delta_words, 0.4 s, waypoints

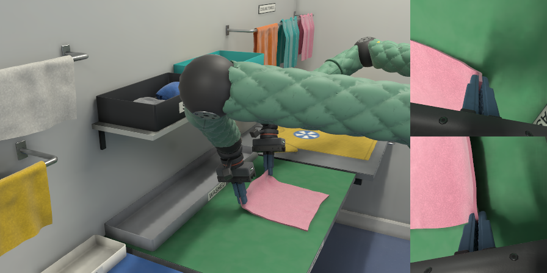R 220 645 1382, -3 89 -46, -85 21 48, 3. L 109 644 1180, 23 97 -2, -86 22 47, 3. Base. Camera 684, 0 34 94, 100 1 0

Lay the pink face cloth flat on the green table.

R right 45 up 24 near 29 tipaway 12 tipleft 19 open 1 L right 42 up 23 near 28 tipaway 11 tipleft 20 open 1
